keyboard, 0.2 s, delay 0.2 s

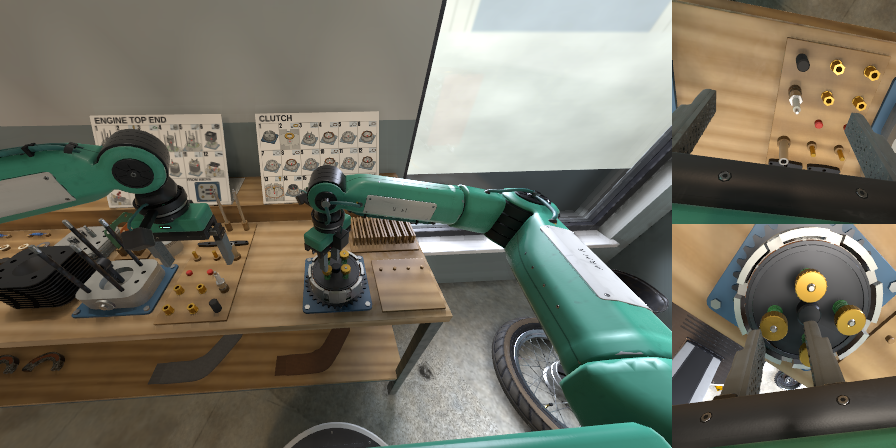R -16 435 364, 0 100 0, 60 0 80, 34. L -275 346 295, 0 100 1, -100 0 -5, 110. Base. Camera 547, 0 65 76, 100 0 0

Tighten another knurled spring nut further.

R> d13 w15 q23
